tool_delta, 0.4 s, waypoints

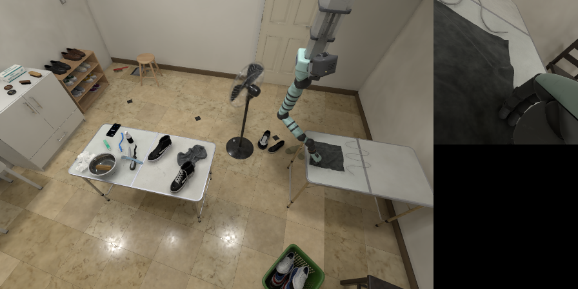R 890 1547 969, 0 100 0, 79 0 -62, 37, tips 15 21 124, 23 73 125, 5 73 125, -11 40 67, -27 38 60. Base. Camera 1563, 1 80 60, 100 -1 0

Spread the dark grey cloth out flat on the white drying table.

R477503502500500500502t500500501i500501500m500502500r500500500l500500500 B500500500
